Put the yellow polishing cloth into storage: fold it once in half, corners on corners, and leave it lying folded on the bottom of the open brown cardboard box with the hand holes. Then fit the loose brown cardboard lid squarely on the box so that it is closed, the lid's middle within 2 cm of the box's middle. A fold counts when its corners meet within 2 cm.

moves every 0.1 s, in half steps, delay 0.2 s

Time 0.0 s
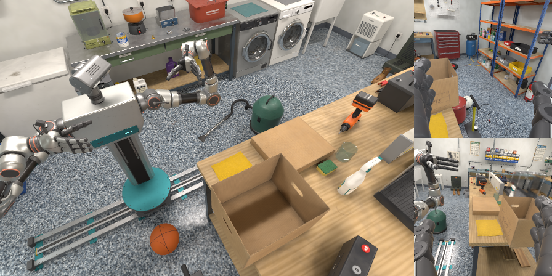C550 R381652383593507535536483408126t500425645i523574647m500574647r477574647e276709338 L468651465495507400400499505126t500576645i523426647m500426647r477426647e498725522

hold
R500496500 L500496500
R500488500e500488500 L500488500e500488500
R500478500e498478501 L500478500e499478498
R500468500e498466501 L500468500e499468498
R500458500e500458500 L500458500e500458500
R500450500e502452499 L500450500e502448503
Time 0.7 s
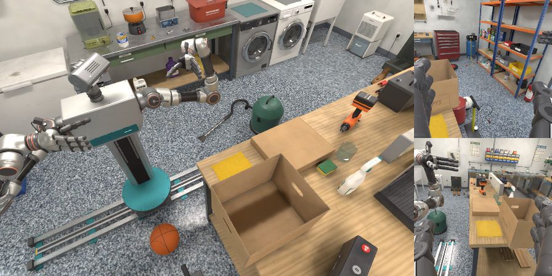C550 R381648383593507535535483408126t500425645i523574647m500574647r477574647e276706338 L468647465495507400400499505126t500576645i523426647m500426647r477426647e498723522

R500452500e503454498 L500452500e502450503
R500458500e503460498 L500458500e501458502
R500462500e500464500 L500464500e500464500
R500466500e500466500 L500466500e500466500
R500470500e500470500 L500470500e499470498
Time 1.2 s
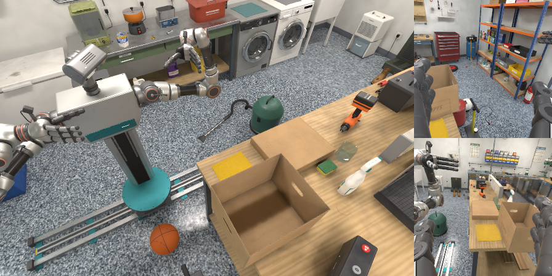C550 R381635383593507535536483408126t500425645i523574647m500574647r477574647e277694338 L468635465495508400400499505126t500576645i523426647m500426647r477426647e499710523

R500466500e500466500 L500466500e500466500
R500466500e500466500 L500466500e500466500
R500468500e500468500 L500466500e500468500
R500466500e498466501 L500466500e499466498
R500460500e500460500 L500460500e500462500
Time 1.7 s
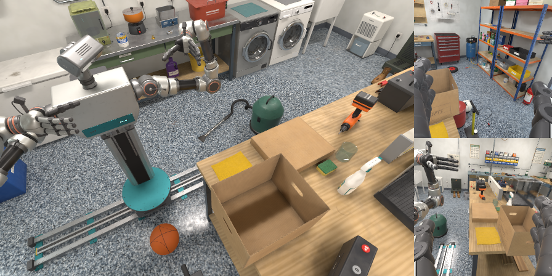C550 R381626383593507535535483408126t500425645i523574647m500574647r477574647e277685338 L468625465495507400400499505126t500576645i523426647m500426647r477426647e499700522

R500460500e500458500 L500460500e500460500
R500462500e500462500 L500462500e500462500
R500462500e500462500 L500462500e500462500
R500462500e500462500 L500462500e500462500
R500462500e500462500 L500462500e500462500
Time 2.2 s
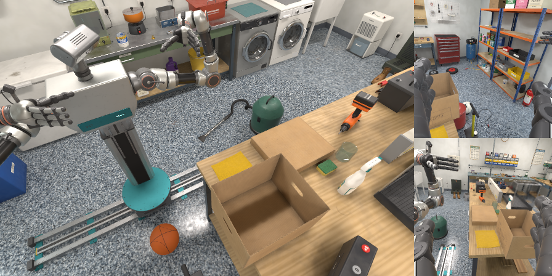C550 R381615383593507535535483408126t500425645i523574647m500574647r477574647e277674338 L468614465495507400400499505126t500576645i523426647m500426647r477426647e499690522

R500462500e500462500 L500462500e500464500
R500468500e498466501 L500468500e499468498
R500478500e494474501 L500478500e497478495
R500488500 L500488500
hold
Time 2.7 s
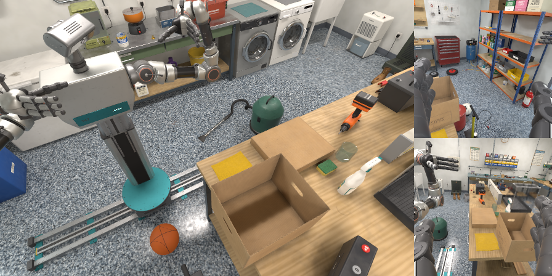C550 R381605383593507535536483408126t500425645i523574647m500574647r477574647e277664338 L468605465495507400400499505126t500576645i523426647m500426647r477426647e498680522

hold
hold
hold
hold
B500502501
B500509505
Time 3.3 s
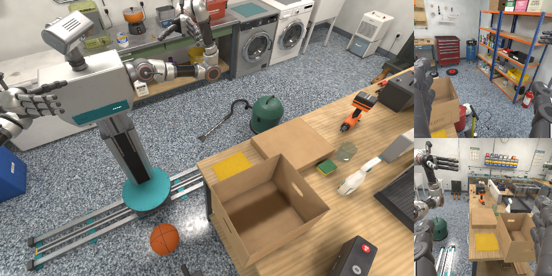C550 R381605383593507535535483408126t500425645i523574647m500574647r477574647e276662338 L469604465495507400400499505126t500576645i523426647m500426647r477426647e498678522

B500518510
B500527514
B501535518
B501543522
B501549526
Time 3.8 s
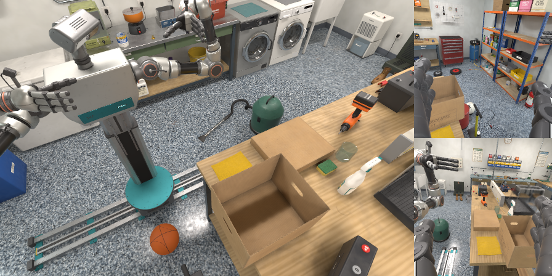C550 R391605387592507538539483409126t500425645i523574647m500574647r477574647e286662340 L476603473499508400400499501126t500576645i523426647m500426647r477426647e503678529

B504554529
B505559531
B506563533
B509566535
B511567536
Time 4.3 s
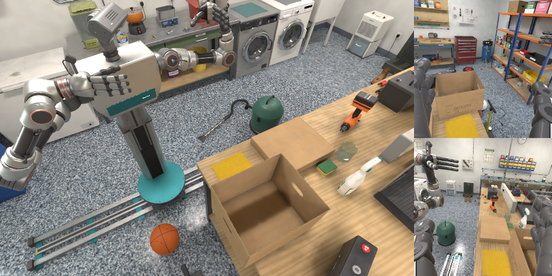C550 R428605406588507548548483414126t500425645i523574647m500574647r477574647e326662346 L502604500510508401400499490126t500576645i523426647m500426647r477426647e522678558

B512567535
B514565535
B516562534
B516558532
B516554529
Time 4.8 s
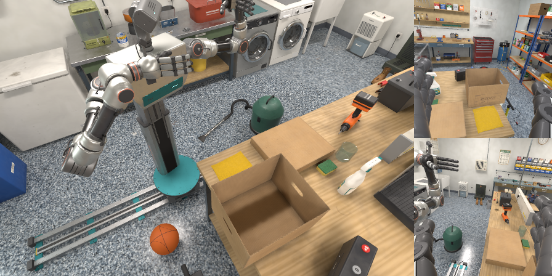C550 R474605431580507559560483422126t500425645i523574647m500574647r477574647e380662358 L535604535523507403403499477126t500576645i523426647m500426647r477426647e545678594

B515548527
B515541524
B513534520
B510527515
B508519511
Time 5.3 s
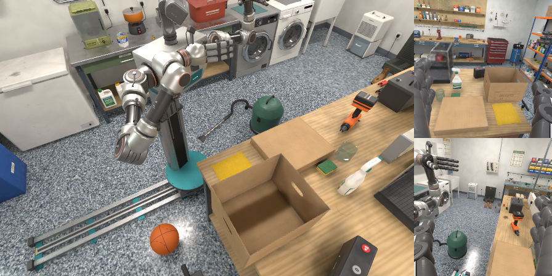C550 R508605451573507568568483428126t500425645i523574647m500574647r477574647e423662368 L557604561533507406406498467126t500576645i523426647m500426647r477426647e562678622

B505511506
hold
hold
hold
hold
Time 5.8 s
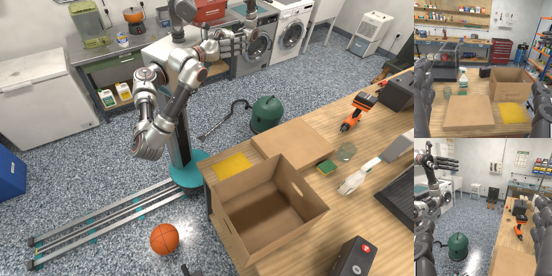C550 R517605456571507570570483430126t500425645i523574647m500574647r477574647e438662373 L563604567536507407407498464126t500576645i523426647m500426647r477426647e567678631

hold
hold
hold
hold
hold
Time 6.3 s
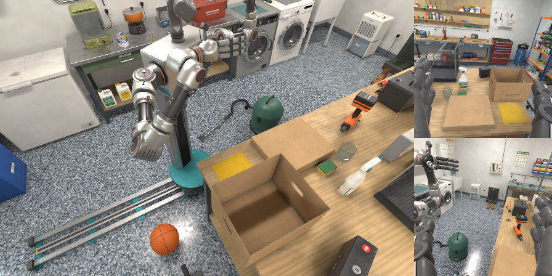C550 R516605456572507570570483430126t500425645i523574647m500574647r477574647e437662373 L562604567536507407407499464126t500576645i523426647m500426647r477426647e567678630

hold
L503500498499500503500
L510502497499500505500
L516504495497502511500e506504491
L520506490496504516500e511510487
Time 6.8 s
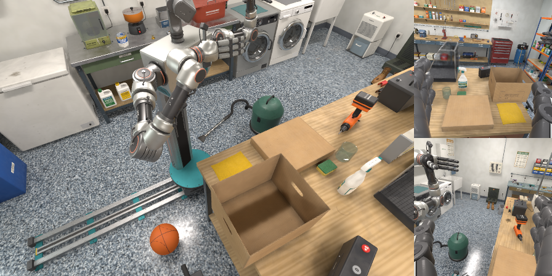C550 R516605456572507570570483430126t500425645i523574647m500574647r477574647e437662373 L562604566536508407407497464126t500576645i523426647m500426647r477426647e567678630

L525508483494504520500e510514485
L531512479492504526500e510516482
L537514473493504530500e514516477
L541516468491504536500e515518475
L544520461492506540500e518518468
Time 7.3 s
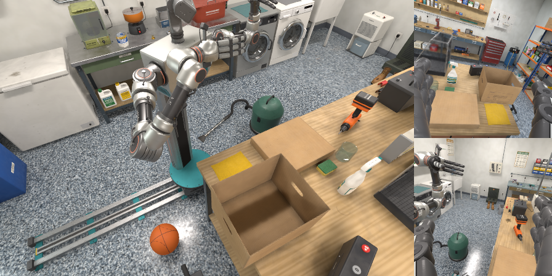C550 R516605456572507570570483430126t500425645i523574647m500574647r477574647e438662373 L569606562531509405408477468126t500576645i523426647m500426647r477426647e569681627

L547524450494508544500e524518459
L547526439496508547500e527518456
L546528430497508549500e526518454
L543532420498508550500e525516449
L535536408500510554500e528516443
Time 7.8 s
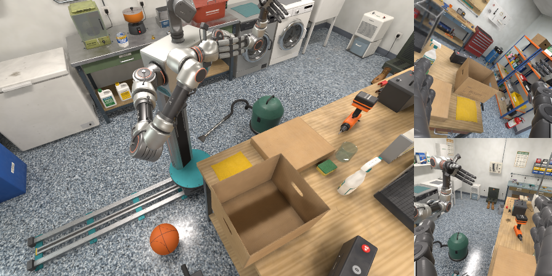C550 R516605456572507570570483430126t500425645i523574647m500574647r477574647e437662373 L582613548519515403424440476126t500576645i523426647m500426647r477426647e575686617

L529538398504510553500e530512437
L522540386509510553500e531506432
L511544376512510554500e529504428
L498548370515508552500e527500425
L483550365520508549500e528494422
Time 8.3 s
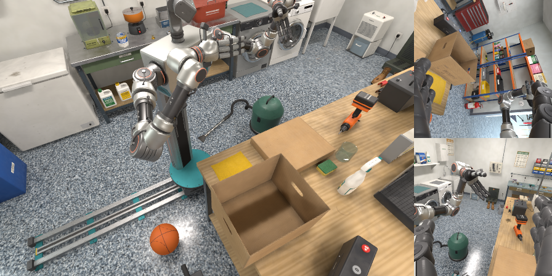C550 R516605456572507570570483430126t500425645i523574647m500574647r477574647e437662373 L590624519499524403462410478126t500576645i523426647m500426647r477426647e583689601

L471552363525506545500
L459556363528504542500
L449562367532502537500e519478420
L441568372536500532500e517468424
L433572382537496527500e515464428
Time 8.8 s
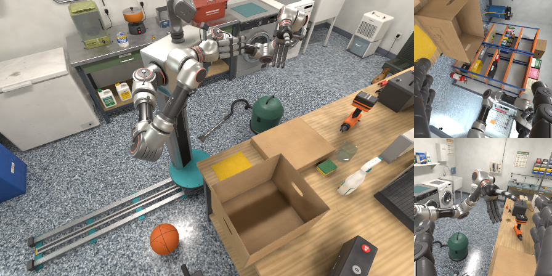C550 R516605456571507570570483430126t500425645i523574647m500574647r477574647e438662373 L582639482479542412502410457126t500576645i523426647m500426647r477426647e590686578

L431576394539494521500e511462425
L431580406537492515500e506458426
L434584418538488509500e504456434
L442588432538486505500e501454436
L450588444535484500500e498456443
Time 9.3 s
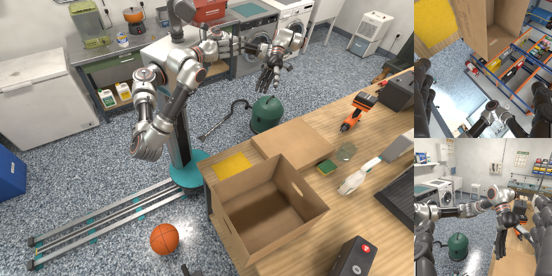C550 R516605456571507570570483430126t500425645i523574647m500574647r477574647e438662373 L563661452472566430522434428126t500576645i523426647m500426647r477426647e594676557

L459586455532482495500e497454448
L469584468531480493500e495456454
L481580476527480491500e493458458
L492574484523480488500e492458463
L499568491522482486500e492460467
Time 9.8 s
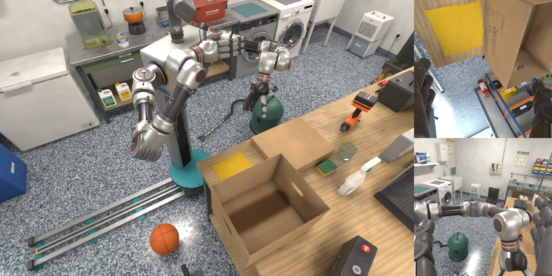C550 R516605456571507570570483430126t500425645i523574647m500574647r477574647e437662373 L552686439484586451535458416126t500576645i523426647m500426647r477426647e593664541

L505560497519484486500e492460467
L511550498515484486500e491468473
L514540501511484487500e490468476
L515534502509488488500e492470484
L512528504508490490500e492484484
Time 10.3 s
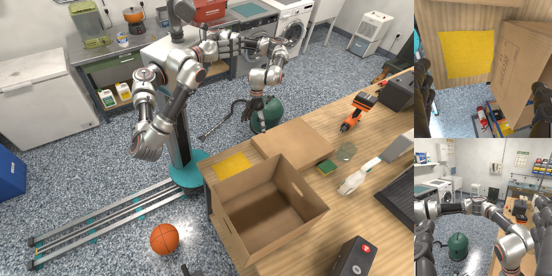C550 R516604456572507570570483430126t500425645i523574647m500574647r477574647e437662373 L553703437503594466544468416126t500576645i523426647m500426647r477426647e590654531

L509518504506492494500e494490487
L507512500502496496500e497488495
L504506500501498497500e498496497
Le499500498
hold
